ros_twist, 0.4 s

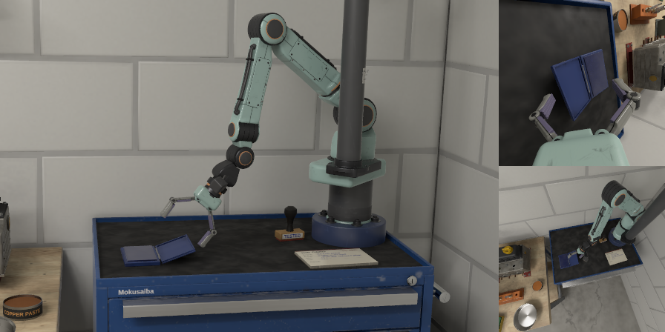R 205 364 57, 34 55 -76, 53 56 64, 92. Camera -826 1683 526, 54 -82 -19, -83 -55 3

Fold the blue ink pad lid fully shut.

twist: {linear: {x: 0.029, y: 0.030, z: 0.006}, angular: {x: 0.00, y: 0.00, z: 0.00}}
gripper: {position: 0.092}
